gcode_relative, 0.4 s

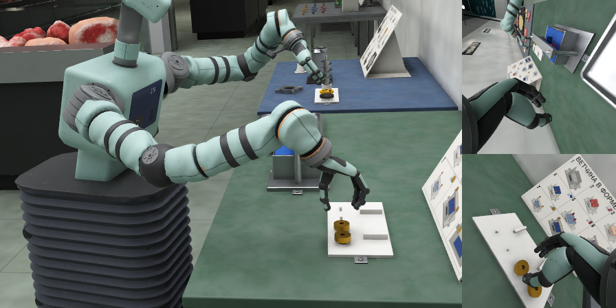R 722 -335 67, 0 0 -100, 91 42 0, 44, tips 13 11 104, 20 67 105, 5 68 105. L 572 256 200, 58 20 -79, -34 94 0, 22, tips 13 -22 105, 20 -56 105, 6 -57 106. Base. Camera 891 -1467 558, -31 90 -31, 95 31 -6

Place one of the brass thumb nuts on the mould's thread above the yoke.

T1 G91 G1 X-0.2 Y2.1 Z0.0 A0.0 B0.0 C0.0 S44.3
